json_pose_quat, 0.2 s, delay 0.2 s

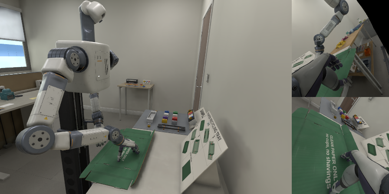R 298 -71 14, 3 2 -100, 54 84 3, 96, tips 14 -13 123, 21 105 124, 4 112 125, -13 107 122, -28 104 103. L 87 -35 30, 27 -42 -87, -47 73 -50, 40, tips 15 -19 124, 21 -74 125, 4 -74 126, -12 -75 122, -27 -77 109. Base. Camera 558 -808 588, -20 94 -26, 98 21 3
{"right": {"position": [0.298, -0.071, 0.014], "rotation": [0.010, 0.284, 0.959, 0.013], "gripper": 0.096, "thumb": [0.014, -0.013, 0.123], "index": [0.021, 0.105, 0.124], "middle": [0.004, 0.112, 0.125], "ring": [-0.013, 0.107, 0.122], "little": [-0.028, 0.104, 0.103]}, "left": {"position": [0.087, -0.035, 0.030], "rotation": [0.074, -0.275, 0.926, -0.249], "gripper": 0.040, "thumb": [0.015, -0.019, 0.124], "index": [0.021, -0.074, 0.125], "middle": [0.004, -0.074, 0.126], "ring": [-0.012, -0.075, 0.122], "little": [-0.027, -0.077, 0.109]}, "base": [0.000, 0.000, 0.000]}

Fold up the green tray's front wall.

{"right": {"position": [0.297, -0.074, 0.000], "rotation": [-0.001, 0.284, 0.959, -0.005], "thumb": [0.015, -0.010, 0.124], "index": [0.022, 0.106, 0.124], "middle": [0.005, 0.117, 0.124], "ring": [-0.014, 0.107, 0.122], "little": [-0.028, 0.105, 0.102]}, "left": {"position": [0.096, -0.035, -0.006], "rotation": [0.073, -0.275, 0.926, -0.248], "thumb": [0.015, -0.020, 0.124], "little": [-0.028, -0.077, 0.109]}}
